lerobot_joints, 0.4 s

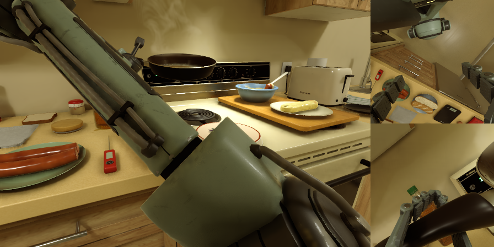R joints 128 2 115 88 4 -34 89, 622 -743 236, 64 -76 10, -47 -49 -73, 30. L joints 165 11 -111 69 -19 115 -120, 329 7 360, 0 0 -100, 0 100 0, 116. Torso joints 266. Camera 104 -87 253, 36 -87 -33, -93 -38 0
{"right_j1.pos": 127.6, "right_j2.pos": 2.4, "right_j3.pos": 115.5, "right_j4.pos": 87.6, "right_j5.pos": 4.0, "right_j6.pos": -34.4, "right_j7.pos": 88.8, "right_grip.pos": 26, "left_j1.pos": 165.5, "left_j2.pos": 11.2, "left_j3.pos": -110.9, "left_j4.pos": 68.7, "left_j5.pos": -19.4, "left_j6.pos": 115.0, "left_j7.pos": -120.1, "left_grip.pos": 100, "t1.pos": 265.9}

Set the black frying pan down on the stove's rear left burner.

{"right_j1.pos": 112.0, "right_j2.pos": 6.6, "right_j3.pos": 106.2, "right_j4.pos": 75.9, "right_j5.pos": 27.2, "right_j6.pos": -23.2, "right_j7.pos": 82.5, "right_grip.pos": 21, "left_j1.pos": 165.6, "left_j2.pos": 11.4, "left_j3.pos": -110.9, "left_j4.pos": 68.9, "left_j5.pos": -19.4, "left_j6.pos": 115.0, "left_j7.pos": -120.1, "left_grip.pos": 100, "t1.pos": 265.9}
